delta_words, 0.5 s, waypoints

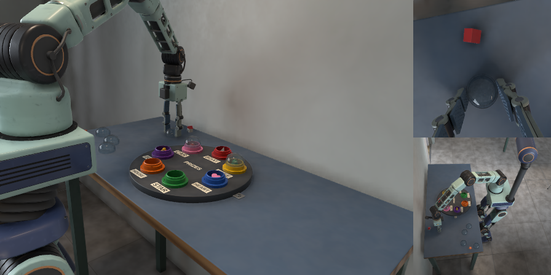R -118 386 1191, -1 100 0, 74 1 -68, 50. Base. Camera 412, 1 33 94, 100 -4 0

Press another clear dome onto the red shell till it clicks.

R right 31 up 54 near 41 cw 1 close 10 B500500500
